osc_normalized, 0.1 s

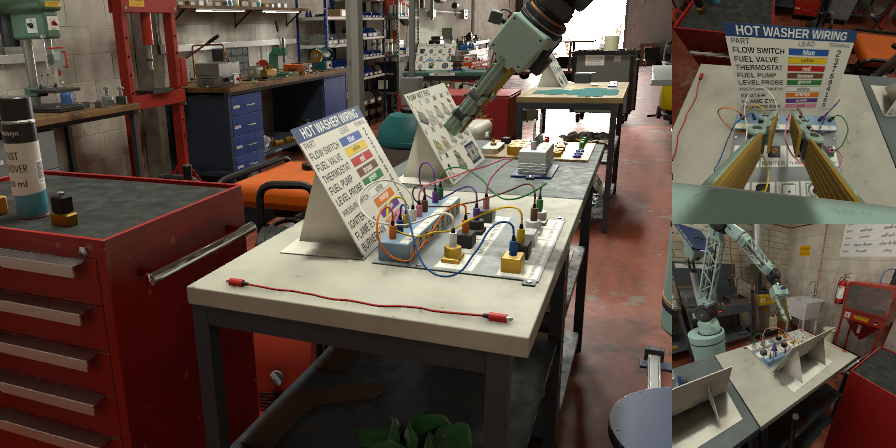R 556 -454 1126, 6 -64 -77, -99 -11 2, 26. Base. Camera 1791 190 1315, -75 -59 -28, -61 79 -3

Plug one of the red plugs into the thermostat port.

[0.149, -0.015, 0.007, -0.018, -0.012, 0.004, 0.71, 0.000, 0.000, 0.000]
